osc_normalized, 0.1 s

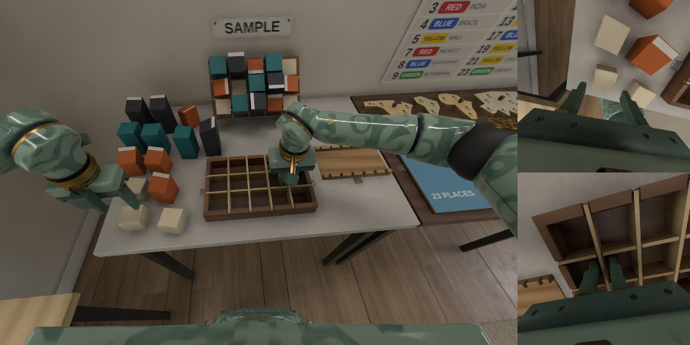R 488 -83 31, 0 0 -100, -9 100 0, 21. L 378 316 100, 0 1 -100, 14 -99 -1, 62. Base. Camera 170 0 527, 57 0 -82, -1 -100 0

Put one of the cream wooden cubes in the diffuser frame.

[0.003, 0.001, 0.018, 0.000, 0.000, 0.000, 0.62, -0.002, 0.001, -0.010, 0.000, 0.000, 0.000, -0.12, 0.000, 0.000, 0.000]
